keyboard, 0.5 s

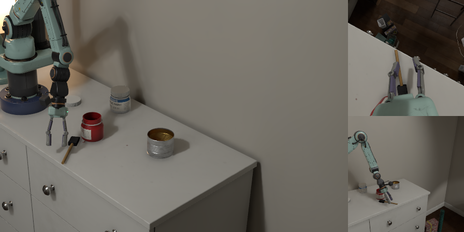R -321 886 1505, -2 88 -47, -100 0 4, 34. Camera 936, 2 46 89, 100 -3 0

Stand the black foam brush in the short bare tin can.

> d19 f11 s11 e2
